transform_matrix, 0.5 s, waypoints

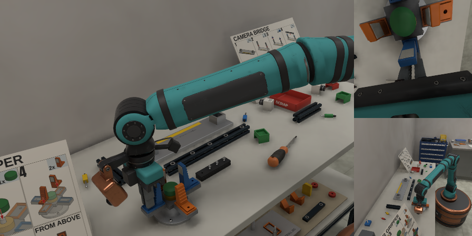R 449 695 76, 0 0 -100, -100 -3 0, 8. Camera -116 944 620, 75 -47 -47, -57 -81 -9
matrix: 0.033 -0.999 0.002 0.449 -0.999 -0.033 0.002 0.695 -0.002 -0.002 -1.000 0.076; gripper: 0.008

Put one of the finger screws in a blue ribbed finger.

matrix: 0.033 -0.999 0.002 0.448 -0.999 -0.033 0.002 0.694 -0.002 -0.002 -1.000 0.071; gripper: 0.000
